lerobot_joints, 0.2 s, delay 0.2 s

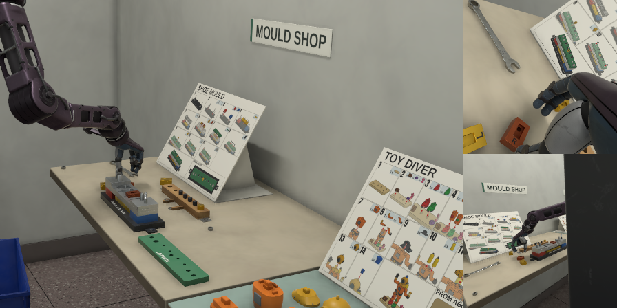R joints 4 29 -37 92 21 -41 9, 408 -113 54, 0 0 -100, 88 47 0, 46, tips 13 10 104, 20 69 105, 5 68 106, -8 34 55, -18 33 50. Torso joints 855. Base. Camera -188 -1756 594, 48 84 -27, 87 -49 4
{"j1.pos": 4.2, "j2.pos": 29.2, "j3.pos": -37.3, "j4.pos": 92.1, "j5.pos": 20.6, "j6.pos": -41.3, "j7.pos": 9.0, "grip.pos": 57, "thumb_x.pos": 12.9, "thumb_y.pos": 9.8, "thumb_z.pos": 104.4, "index_x.pos": 20.2, "index_y.pos": 68.8, "index_z.pos": 105.4, "middle_x.pos": 4.9, "middle_y.pos": 68.4, "middle_z.pos": 105.8, "ring_x.pos": -8.2, "ring_y.pos": 34.1, "ring_z.pos": 55.3, "little_x.pos": -18.3, "little_y.pos": 32.8, "little_z.pos": 50.3, "t1.pos": 854.7, "forward.pos": 0.0, "left.pos": 0.0, "turn_left.pos": 0.0}

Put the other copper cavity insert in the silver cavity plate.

{"j1.pos": 5.0, "j2.pos": 27.1, "j3.pos": -38.8, "j4.pos": 84.5, "j5.pos": 20.5, "j6.pos": -35.6, "j7.pos": 6.9, "grip.pos": 57, "thumb_x.pos": 13.0, "thumb_y.pos": 9.9, "thumb_z.pos": 104.4, "index_x.pos": 20.2, "index_y.pos": 69.3, "index_z.pos": 105.4, "middle_x.pos": 4.9, "middle_y.pos": 68.8, "middle_z.pos": 105.7, "ring_x.pos": -8.2, "ring_y.pos": 34.1, "ring_z.pos": 55.3, "little_x.pos": -18.1, "little_y.pos": 32.8, "little_z.pos": 50.5, "t1.pos": 854.7, "forward.pos": 0.0, "left.pos": -0.1, "turn_left.pos": 0.0}
